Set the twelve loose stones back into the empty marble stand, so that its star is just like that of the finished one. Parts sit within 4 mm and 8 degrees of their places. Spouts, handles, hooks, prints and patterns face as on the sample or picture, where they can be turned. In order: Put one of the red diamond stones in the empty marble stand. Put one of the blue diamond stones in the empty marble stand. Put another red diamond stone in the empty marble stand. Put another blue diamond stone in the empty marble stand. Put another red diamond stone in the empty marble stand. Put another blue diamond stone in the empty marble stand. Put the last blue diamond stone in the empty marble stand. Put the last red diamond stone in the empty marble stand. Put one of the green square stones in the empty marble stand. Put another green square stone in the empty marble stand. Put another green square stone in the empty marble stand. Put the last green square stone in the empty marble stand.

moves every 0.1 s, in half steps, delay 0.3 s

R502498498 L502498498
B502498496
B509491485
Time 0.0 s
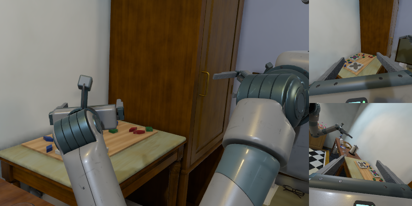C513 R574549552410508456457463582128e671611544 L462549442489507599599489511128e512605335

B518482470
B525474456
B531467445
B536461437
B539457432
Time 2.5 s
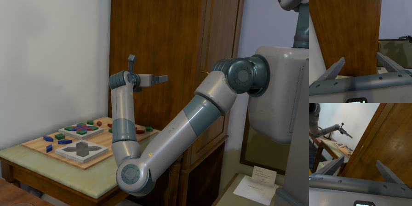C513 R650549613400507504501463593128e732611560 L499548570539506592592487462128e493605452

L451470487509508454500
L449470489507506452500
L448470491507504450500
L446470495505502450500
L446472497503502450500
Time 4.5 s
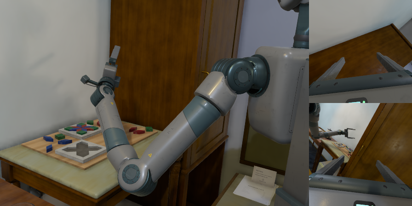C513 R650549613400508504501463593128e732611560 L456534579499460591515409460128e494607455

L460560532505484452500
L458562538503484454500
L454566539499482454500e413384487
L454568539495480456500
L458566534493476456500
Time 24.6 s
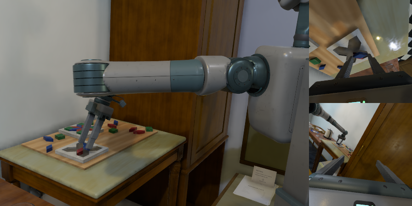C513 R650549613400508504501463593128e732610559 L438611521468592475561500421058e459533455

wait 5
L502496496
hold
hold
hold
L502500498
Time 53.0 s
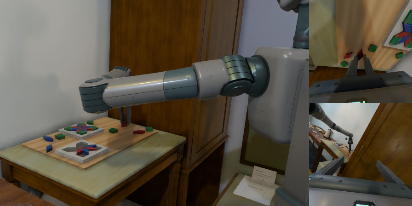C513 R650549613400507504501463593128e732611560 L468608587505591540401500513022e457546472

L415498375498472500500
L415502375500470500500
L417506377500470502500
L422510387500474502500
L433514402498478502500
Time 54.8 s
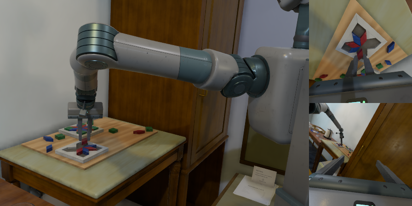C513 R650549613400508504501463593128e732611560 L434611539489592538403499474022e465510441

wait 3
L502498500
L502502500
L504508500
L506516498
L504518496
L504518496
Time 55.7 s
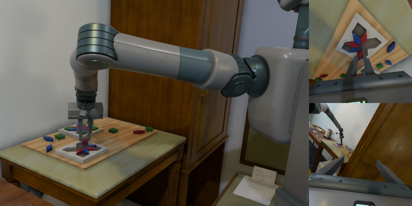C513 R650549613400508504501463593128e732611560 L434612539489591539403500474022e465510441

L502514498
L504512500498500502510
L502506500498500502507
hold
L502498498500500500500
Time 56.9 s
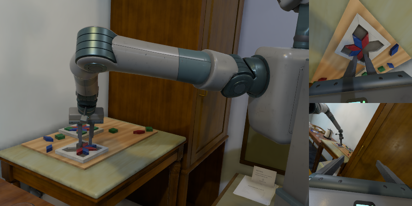C513 R650549613400508504501463593128e732611560 L435616539489592538403499474029e464512442

L425458484502492500500
L397470476502490500500
L381486475502488500500
L377498473502488500500
L389512474502488500500
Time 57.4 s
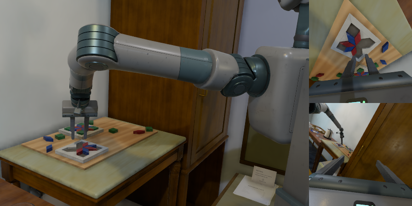C513 R650549613400507504501463593128e732611559 L424609537488591539404499471037e465511440

L407520477502490502500
L437524484
L463524490
hold
hold
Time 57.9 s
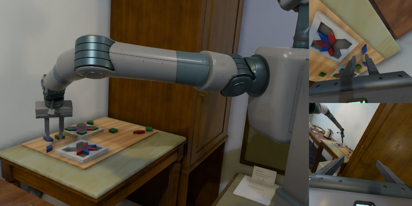C513 R650549613400508504501463593128e732611560 L404611532486591539407501464037e463517443

L500500498
hold
hold
hold
hold
hold
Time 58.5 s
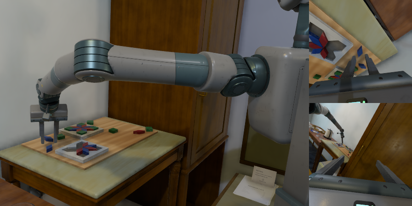C513 R650549613400508504501463593128e732611560 L400614532484591539407500463037e462520445

L502500498
L502506500500498500500
L502516500
L502524500
L502522500
L502516500502500500500
L502508500
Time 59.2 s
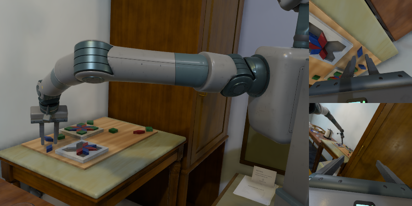C513 R650549613400508504501463593128e732611560 L400616532484591539407500463037e461521446

hold
hold
L502498498500500500463
hold
hold
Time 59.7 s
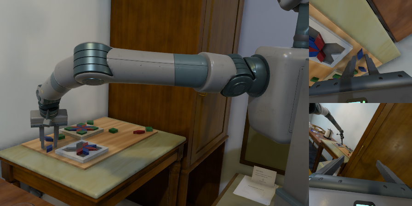C513 R650549613400508504501463593128e732611560 L400619532484591539407500463037e461522447

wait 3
L502480498
L504462498500498500500
L516444501500490500500
L532438504500480500500
L550444507500468500500
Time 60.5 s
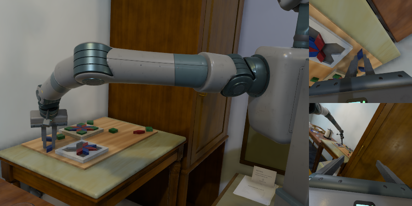C513 R650549613400508504501463593128e732611560 L400618532484591539407500462022e461521446

L563458512500460500500
L571472512500454500500
L573484512502450500500
L575492512502450500500
L574502510502450498500
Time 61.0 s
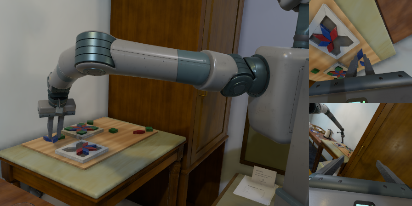C513 R650549613400508504501463593128e732611559 L408608533477591535416500446022e464512442

L568508510500454498500
L560516507500458500500
L546520505500468500500
L532522504502480500500
L516516501502490500500
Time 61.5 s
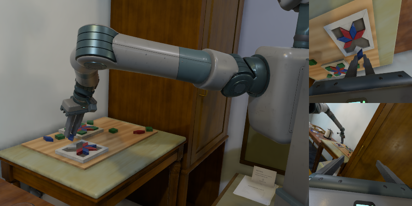C513 R650549613400508504501463593128e732611560 L422608536467591525440500420022e463512443

hold
L504502498500498500500
L504498498
hold
hold
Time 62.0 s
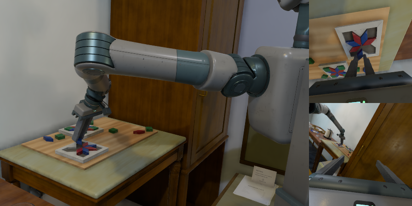C513 R650549613400508504501463593128e732611560 L427611536463591522450500414022e462515445

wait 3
L500500498
L500504496
L502510496
L506514498
L506518498
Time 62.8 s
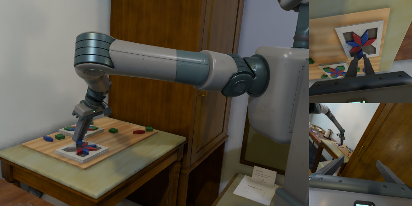C513 R650549613400508504501463593128e732611560 L427612536464591521450500413022e462515445

L504518498
L502516498
L502512498500500500510
L502506498500500500507
L502502498
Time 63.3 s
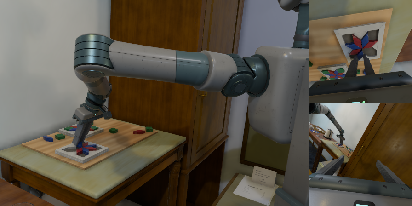C513 R650549613400508504501463593128e732611560 L428616536464591521450500413022e462517446

hold
hold
hold
L502486500
L498472500
L483458509500504500500
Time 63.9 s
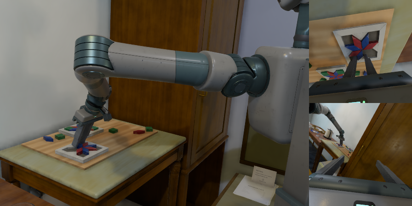C513 R650549613400508504501463593128e732611560 L428617536464591521450500413029e462517446

L465454518500510500508
L436460534500516502500
L415470545500522502500
L399482554502524502500
L393490556502526502500
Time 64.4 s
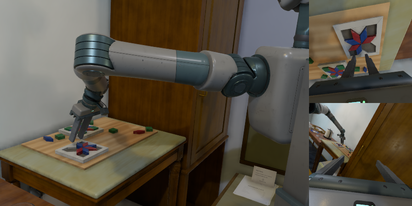C513 R650549613400507504501463593128e732611560 L422610539465591523446500416037e462517446

L393498556502526502500
L397506552502526502500
L409514547502524502500
L426522538502520504500
L450524525
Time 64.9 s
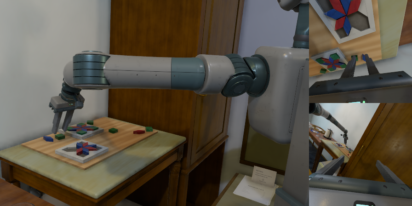C513 R650549613400508504501463593128e732611560 L401608551469590530431501427037e458531456

L471520514500506504500
L488512505
L496504502
hold
L502498498500500500500
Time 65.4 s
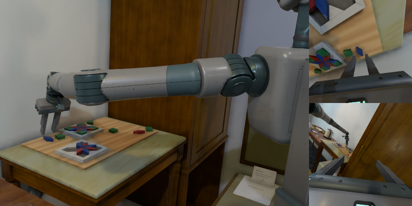C513 R650549613400508504501463593128e732611559 L390613556471590533425500434037e457541464

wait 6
L502500500
L500506502
L500516502
L502522502500502500500
L502522500
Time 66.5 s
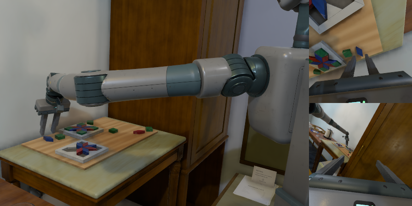C513 R650549613400508504501463593128e732611559 L389614556471590533425500434037e457542465

L502516500
L502508498
hold
hold
L502498498500500500463
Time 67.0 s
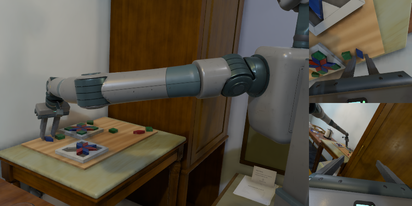C513 R650549613400508504501463593128e732611559 L389618557472590533424500435037e458544466

hold
hold
hold
hold
hold
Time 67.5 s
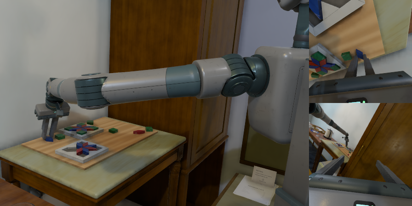C513 R650549613400508504501463593128e732611559 L389619557472590533424500435022e458544466

L502480498
L504462496500498502500
L513446489500490502500
L525444477500478500500
L540452466502466500500
L549462455500458500500
L555474449500452500500
L557480447500450498500
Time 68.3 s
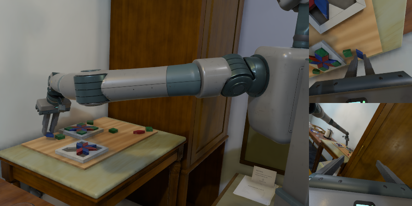C513 R650549613400508504501463593128e732611559 L391611555469590530430500429022e458538461

L559486447500450498500
L559490447500450498500
L559492447500450500500
L559494445500448500500
L559498445500448500500
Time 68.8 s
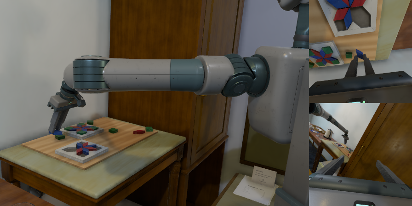C513 R650549613400508504501463593128e732611559 L402607545460590518458500409022e459528454

L559500445500448500500
L559504447500450498500
L559506447500450498500
L555510449500454500500
L551516455500458500500
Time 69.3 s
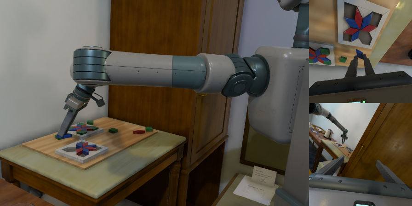C513 R650549613400508504501463593128e732611560 L413606535456590505490500401022e460524451

L538520466500468500500
L527520478498480500500
L515512487498490500500
L508506494
hold
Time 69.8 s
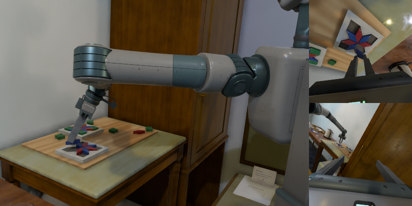C513 R650549613400508504501463593128e732611560 L424610525457590490523500403022e460524451

hold
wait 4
L500500498502498500500
L500502498
L502508498502500498500
L506514498
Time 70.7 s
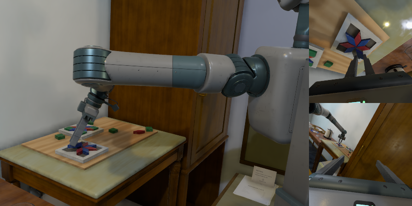C513 R650549613400508504501463593128e732611560 L425611524458590488525499403022e460524451

L506518498
L504518498
L502516498
L502514498500500500510
L502508498500500500507
